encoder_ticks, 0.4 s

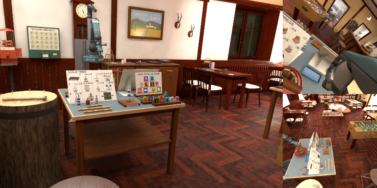R joints 64 20 107 16 -1, 323 -509 1120, 0 -1 -100, 44 -90 0, 9, tips 18 30 106, 18 63 108, 6 45 63. Torso joints 724. Base. Camera 1008 -2580 1311, -11 96 -25, 99 13 5
2778,2281,3262,2225,2042,9,18,30,106,18,63,108,6,45,63,724,0,0,2048

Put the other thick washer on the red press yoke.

2664,2243,3302,2228,2047,0,17,34,104,19,57,105,6,45,63,724,0,0,2048
